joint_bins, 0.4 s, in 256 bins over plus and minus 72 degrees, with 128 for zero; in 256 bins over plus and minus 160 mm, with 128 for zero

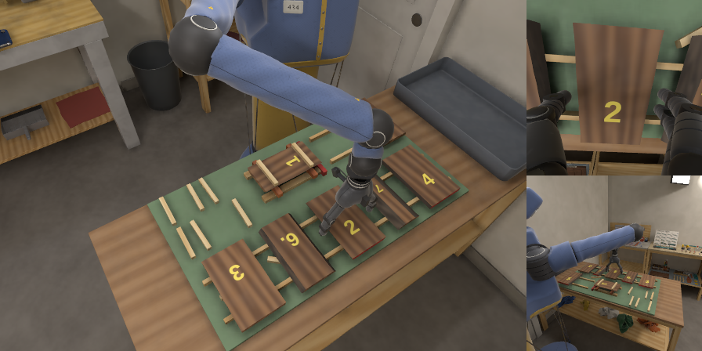R joints 103 16 -114 93 -69 12 51, 791 8 63, 0 1 -100, -42 91 1, 145, tips 0 -85 177, 15 83 178, -15 83 178. Torso joints 705. Base. Camera 1326 -326 1032, -59 9 -80, 14 99 1

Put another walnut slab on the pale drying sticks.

127 128 128 128 129 127 128 244 128 128 128 128 128 128 128 128 128 128 128 128 128
